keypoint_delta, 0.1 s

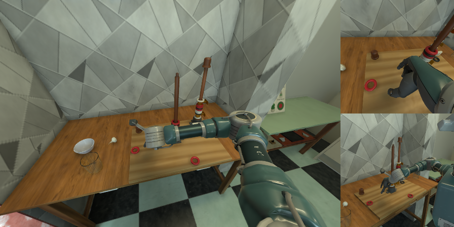R -114 476 420, -42 89 16, 36 0 93, 45, tips 16 6 125, 15 87 126, 6 44 74, -10 40 66, -22 39 60. Base. Head -25 35. Camera 608, 0 58 81, 100 0 0

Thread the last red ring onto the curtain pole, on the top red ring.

R456529506501499501496499493t500500500i500500500m500500500r500500500l500500500 B500500500
